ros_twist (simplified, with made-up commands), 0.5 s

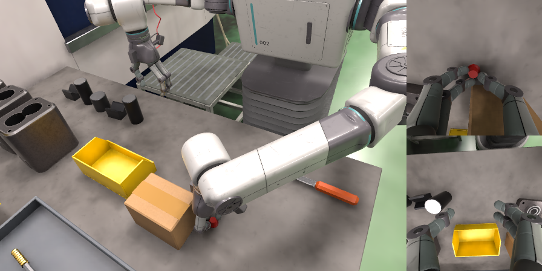R 500 -278 173, 0 0 -100, 0 100 0, 72, tips 0 -45 145, 12 44 146, -12 44 146. L 724 47 19, 0 -7 -100, 100 3 0, 9, tips 0 14 145, 12 -18 146, -12 -5 145. Camera 963 257 612, -56 -45 -70, -54 84 -11

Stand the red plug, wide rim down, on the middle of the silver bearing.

right_twist: {linear: {x: 0.000, y: 0.000, z: 0.000}, angular: {x: 0.00, y: 0.00, z: 0.00}}
right_gripper: {position: 0.072}
right_thumb: {thumb_x: 0.000, thumb_y: 0.000, thumb_z: 0.000}
right_index: {index_x: 0.000, index_y: 0.000, index_z: 0.000}
right_middle: {middle_x: 0.000, middle_y: 0.000, middle_z: 0.000}
left_twist: {linear: {x: 0.001, y: 0.001, z: 0.071}, angular: {x: 0.00, y: 0.00, z: 0.02}}
left_gripper: {position: 0.000}
left_thumb: {thumb_x: 0.000, thumb_y: 0.000, thumb_z: 0.000}
left_index: {index_x: 0.000, index_y: 0.000, index_z: 0.000}
left_middle: {middle_x: 0.000, middle_y: 0.000, middle_z: 0.000}
